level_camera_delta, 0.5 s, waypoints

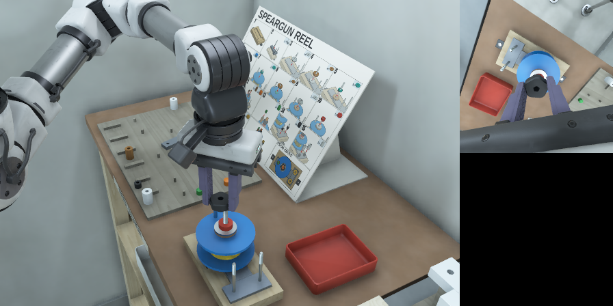R -14 473 541, 0 100 0, -94 0 34, 31. Base. Camera 1503, 0 58 81, 100 0 0

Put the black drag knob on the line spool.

R506511518499498501469 B500500500
